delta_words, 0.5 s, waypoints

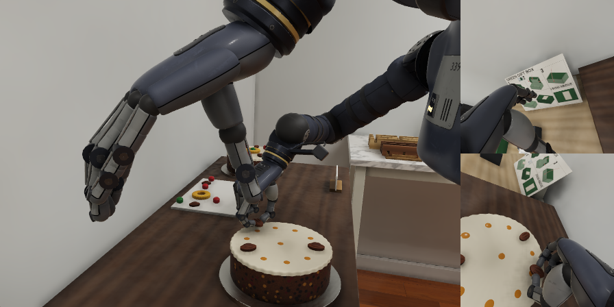R 60 351 721, 0 100 1, -82 0 -57, 6, tips 18 32 106, 18 61 108, 7 44 67, -10 41 59, -21 40 54. L -38 110 286, 0 100 0, 99 0 14, 96, tips 15 12 123, 21 -106 124, 4 -106 125, -13 -107 122, -28 -104 102. Base. Camera 440, 0 26 97, 100 -1 0

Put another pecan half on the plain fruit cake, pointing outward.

R down 15 tipaway 0 close 4t500501499i501496498m500500500r500499501l500500500 L right 0
